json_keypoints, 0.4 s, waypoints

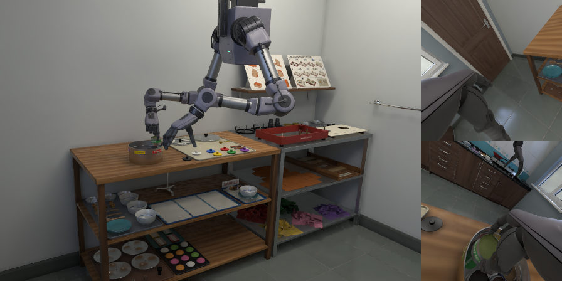R 415 -217 133, -6 1 -100, 1 100 1, 34, tips 14 11 124, 23 77 125, 5 45 62, -12 43 55, -28 40 51. L 354 346 232, 0 0 -100, -100 0 0, 96, tips 15 12 123, 26 -105 124, 5 -106 125, -16 -106 122, -40 -102 103. Base. Camera 538 1697 593, -22 -95 -24, -98 22 3
{"right": {"points": [421.4, -217.7, 253.0, 414.5, -244.1, 133.0, 415.0, -189.7, 133.4], "thumb": [14.5, 11.4, 124.3], "index": [23.2, 76.8, 125.3], "middle": [5.0, 44.9, 62.5], "ring": [-11.8, 42.8, 55.4], "little": [-27.7, 40.0, 50.8]}, "left": {"points": [353.7, 345.5, 351.6, 295.7, 345.6, 231.6, 411.7, 345.6, 231.6], "thumb": [15.0, 12.0, 123.1], "index": [25.9, -105.4, 124.4], "middle": [5.0, -106.2, 125.3], "ring": [-16.1, -106.3, 121.7], "little": [-39.7, -102.0, 103.2]}, "base": [0.0, 0.0, 0.000]}

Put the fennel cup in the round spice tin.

{"right": {"points": [417.6, -215.8, 216.1, 412.2, -234.9, 96.2, 412.5, -196.1, 96.2], "thumb": [16.6, 26.2, 122.7], "index": [22.2, 62.4, 122.5], "middle": [5.0, 44.9, 62.4], "ring": [-11.6, 42.4, 55.6], "little": [-27.5, 40.0, 50.7]}, "left": {"points": [353.4, 345.7, 351.6, 295.4, 345.8, 231.6, 411.4, 345.8, 231.6]}, "base": [0.2, 0.1, 0.000]}
